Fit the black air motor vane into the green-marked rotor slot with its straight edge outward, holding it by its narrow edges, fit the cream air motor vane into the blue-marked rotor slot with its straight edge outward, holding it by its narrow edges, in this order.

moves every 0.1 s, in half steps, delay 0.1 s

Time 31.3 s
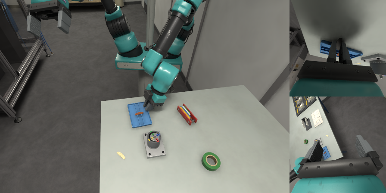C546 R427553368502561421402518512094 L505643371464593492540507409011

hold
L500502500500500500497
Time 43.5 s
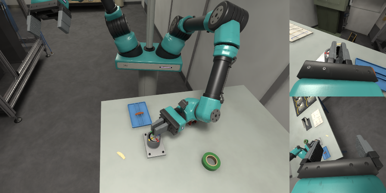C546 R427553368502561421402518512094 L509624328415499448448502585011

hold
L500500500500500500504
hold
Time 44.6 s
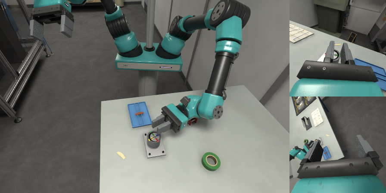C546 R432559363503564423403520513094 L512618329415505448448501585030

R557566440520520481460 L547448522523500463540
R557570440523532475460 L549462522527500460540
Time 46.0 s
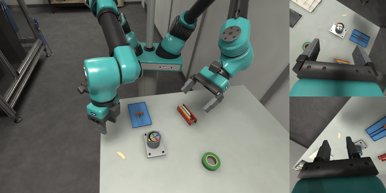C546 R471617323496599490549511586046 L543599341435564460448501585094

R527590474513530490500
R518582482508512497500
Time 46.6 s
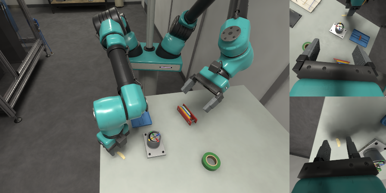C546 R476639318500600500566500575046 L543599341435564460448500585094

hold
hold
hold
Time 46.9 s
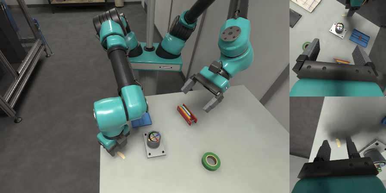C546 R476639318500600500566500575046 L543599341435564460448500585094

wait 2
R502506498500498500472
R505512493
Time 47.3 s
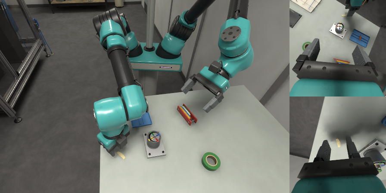C546 R476639318500600500566500575046 L543599341435564460448500585094

R505522491500498500500
R505526493
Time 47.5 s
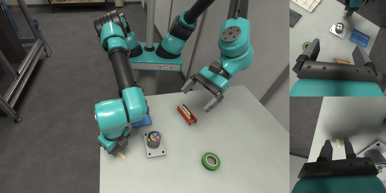C546 R477641317500600500565500576026 L543599341435564460448500585094

R502526498500498500500
R502522498
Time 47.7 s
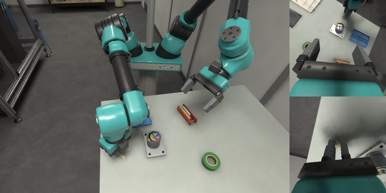C546 R477644316500600500565500576018 L543599341435564460448500585094

R500514498
R500510500
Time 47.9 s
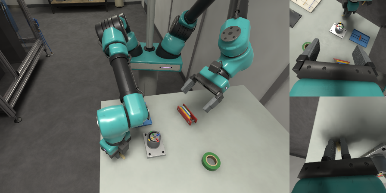C546 R477646316500600500564500577018 L543599341435564460448500585094

hold
hold
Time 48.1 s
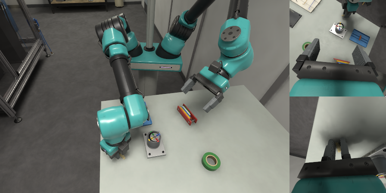C546 R477646316500600500564500576018 L543599341435564460448500585094

R500502500500500500491
hold
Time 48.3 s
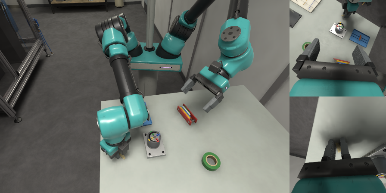C546 R477646316500600500564500576015 L543599341435564460448500585094

hold
hold
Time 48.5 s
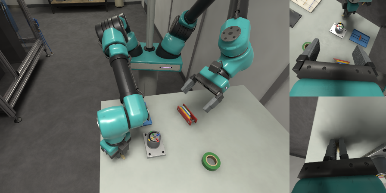C546 R477647316500600500564500577011 L543599341435564460448500585094

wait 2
R500486500
R502466502498500498500
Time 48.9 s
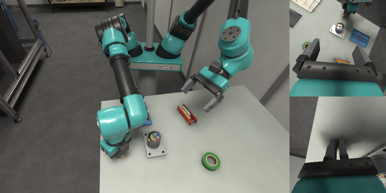C546 R477646316500600500564500576011 L543599341435564460448500585094

R513438506495504491500
R524418513495510478500
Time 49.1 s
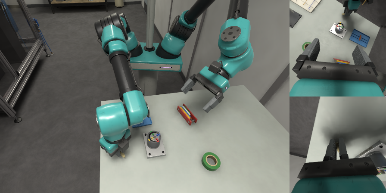C546 R478642316501600499565500576011 L543599341435564460448500585094

R539414521503524457500
R550424526510538436500
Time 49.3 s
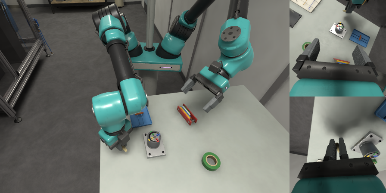C546 R483630319517598497571489570011 L543599341435564460448500585094

R552438526517546425500
R547450524523546425500
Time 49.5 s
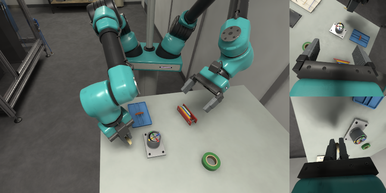C546 R487624321536593497575473560011 L543599341435564460448500585094

R545458522529546424500
R545462520533544425500
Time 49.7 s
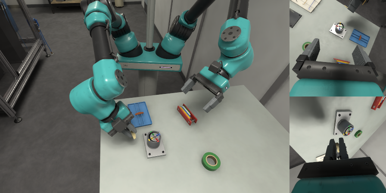C546 R494618324566575495571441539011 L543599341435564460448500585094

R541466521537544427500
R537470520541542428500
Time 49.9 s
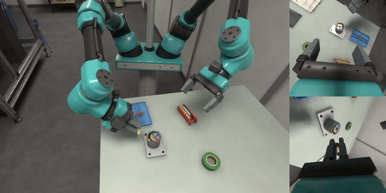C546 R497615326579561493560424523011 L543599341435564460448500585094

R535474518545542430500
R532478516550540431500
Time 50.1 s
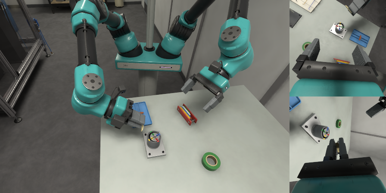C546 R502612328593535485534406496011 L543599341435564460448500585094

R532480516552540433500
R528484515554538435500
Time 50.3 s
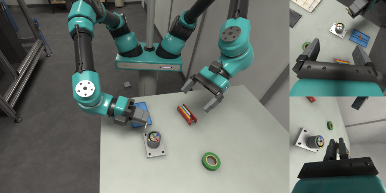C546 R505610330596519478514403480011 L543599341435564460448500585094

R526488513557538438500
R526492513561538440500
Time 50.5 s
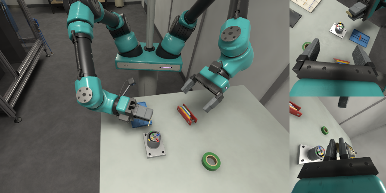C546 R509608332592499462481413456011 L543599341435564460448500585094

R526496513561538442500
R524502513561538444500
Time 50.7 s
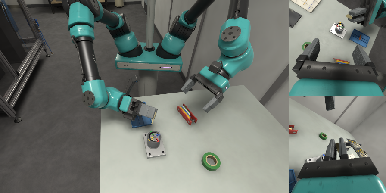C546 R511607333587491452462426445011 L543599341435564460448500585094

R526506515562540446500
R526512515562540450500
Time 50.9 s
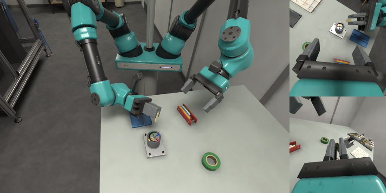C546 R515608334573487433435457437011 L543599341435564460448500585094

R524524515559538456500
R522532515548532466500
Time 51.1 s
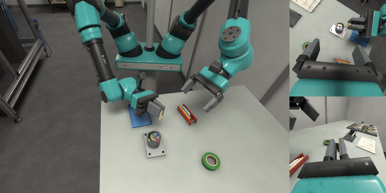C546 R518610336560492421421484441011 L543599341435564460448500585094

R515534510532520480500
R507528505515508492500
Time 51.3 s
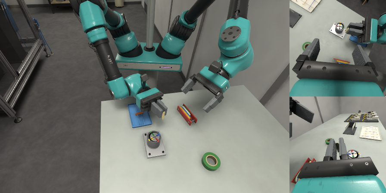C546 R519613337554497416416497446011 L543599341435564460448500585094

R500516502
hold
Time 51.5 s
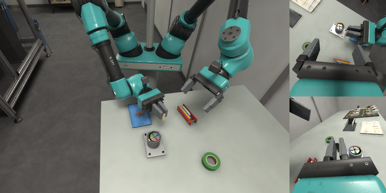C546 R520616338552499415415500448011 L543599341435564460448500585094

hold
hold
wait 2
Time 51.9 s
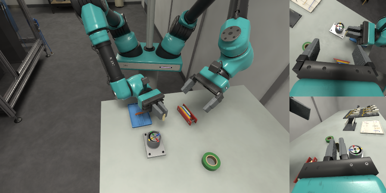C546 R520616338552499415415500448011 L543599341435564460448500585094

hold
R494498487
R486498472
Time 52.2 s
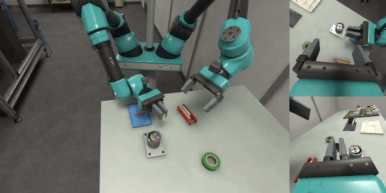C546 R519616337552499415415500448011 L543599341435564460448500585094

R476504457500500502500
R471510449500498502500
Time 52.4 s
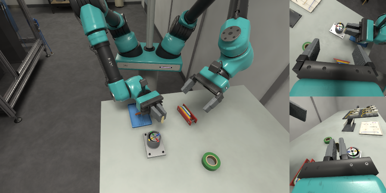C546 R517616332552499415415499448011 L543599341435564460448500585094

R479522460
R489530479
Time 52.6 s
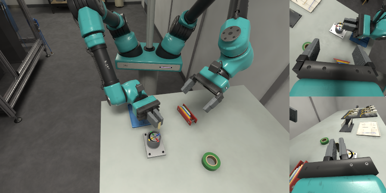C546 R514618327553499415415499447011 L543599341435564460448501585094

R495528493
R500518498
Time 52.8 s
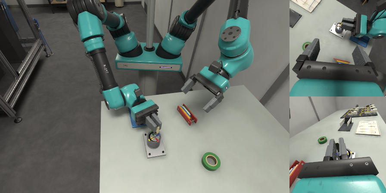C546 R513621326553500415415499447011 L543599341435564460448500585094

R500510500
R500506500
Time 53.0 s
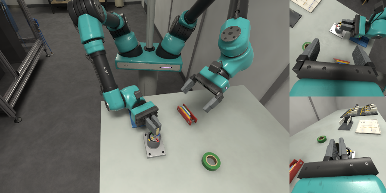C546 R514622326553500415415499447011 L543599341435564460448500585094

hold
R502502500
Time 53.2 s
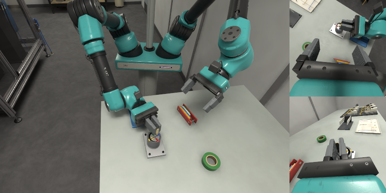C546 R513623326553500415415499447011 L543599341435564460448500585094

R502502498
hold
R502502498
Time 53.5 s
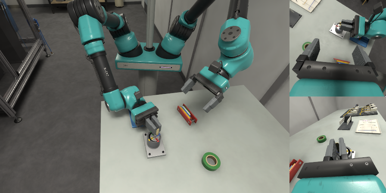C546 R514623326553499415415499447011 L543599341435564460448500585094

hold
R500502500
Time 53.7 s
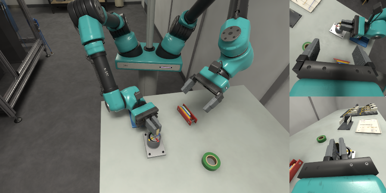C546 R514623326553500415415499447011 L543599341435564460448500585094

hold
R500502500
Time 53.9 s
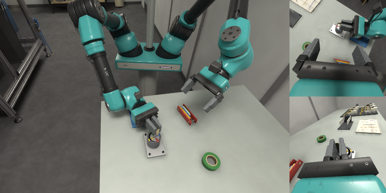C546 R514623326553500415415499447011 L543599341435564460448500585094

hold
hold
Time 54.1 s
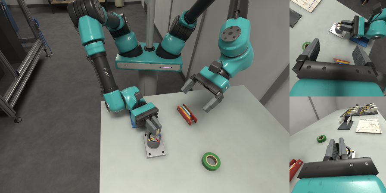C546 R514624326553500415415499447011 L543599341435564460448500585094

hold
R500502502
R502504502
R502504502
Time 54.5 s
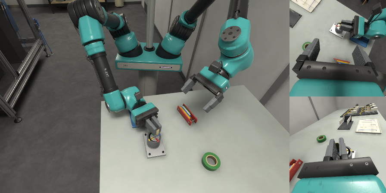C546 R514624326553499415415499447011 L543599341435564460448500585094

R500502500500500500504
R500502500
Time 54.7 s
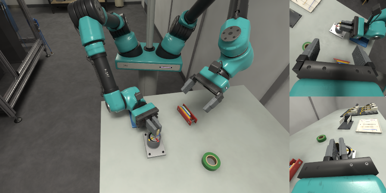C546 R514624326553500415415499447011 L543599341435564460448500585094

hold
hold
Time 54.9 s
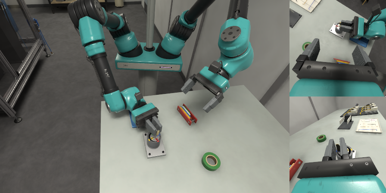C546 R514624326553500415415499447015 L543599341435564460448500585094

hold
hold
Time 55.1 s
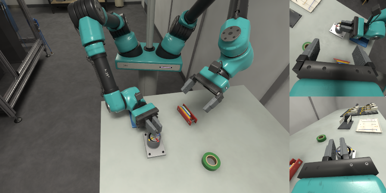C546 R514624326553500415415499447015 L543599341435564460448500585094

hold
R497486504
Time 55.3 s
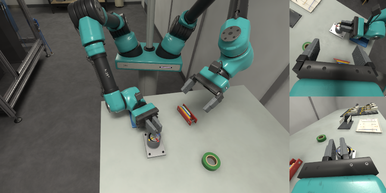C546 R514624326553500415415499447015 L543599341435564460448500585094

R491472509502500502540
R480454519511500509540
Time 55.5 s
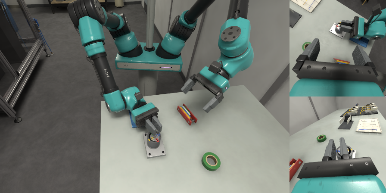C546 R514623327553500415415499447015 L543599341435564460448500585094

R471440526524500515540
R462440531535500522540
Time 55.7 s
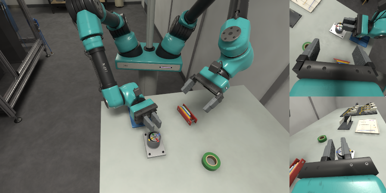C546 R512619328553504415415499447025 L543599341435564460448500585094

R456450534539500525540
R453460530535500522540
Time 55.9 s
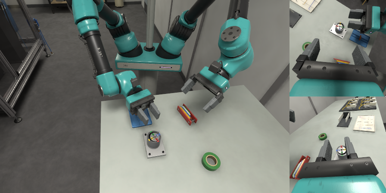C546 R506610333552523418415499447047 L543599341435564460448500585094

R455466528528500517540
R459472523520500514533
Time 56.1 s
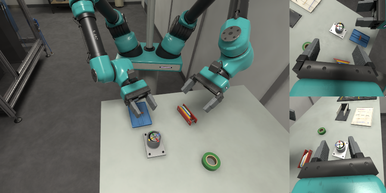C546 R501606336550537421416500447065 L543599341435564460448500585094

R464476519513500510500
R473484513509500505500
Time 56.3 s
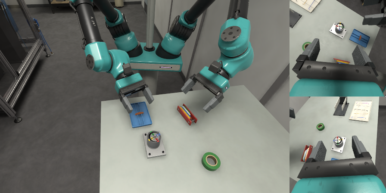C546 R497603339548544424416499446083 L543599341435564460448500585094

R481488510
R489494505
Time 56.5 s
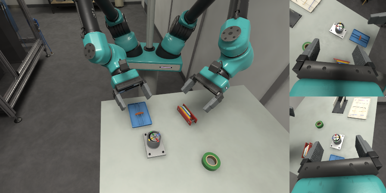C546 R494601341547546425415500447094 L543599341435564460448500585094

hold
R500500500
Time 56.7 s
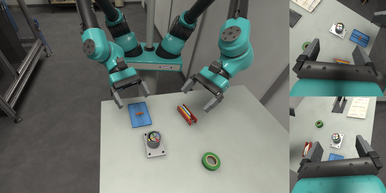C546 R493601341547546425415500447094 L543599341435564460448500585094

hold
hold
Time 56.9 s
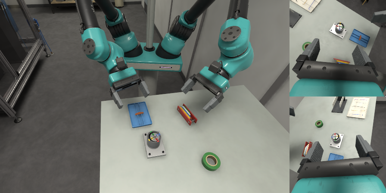C546 R493601341547546425415500447094 L543599341435564460448500585094

hold
hold
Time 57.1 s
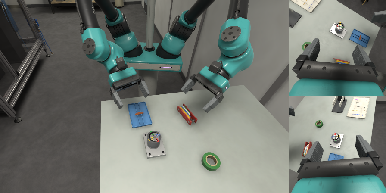C546 R493601341547546425415500447094 L543599341435564460448500585094

hold
hold
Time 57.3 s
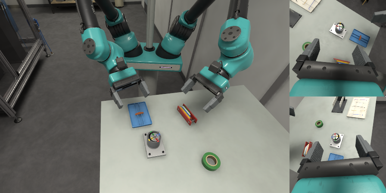C546 R493601341547546425415500447094 L543599341435564460448500585094

hold
hold
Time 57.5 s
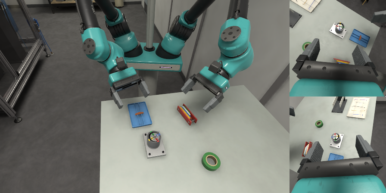C546 R493601341547546425415500447094 L543599341435564460448500585094

done
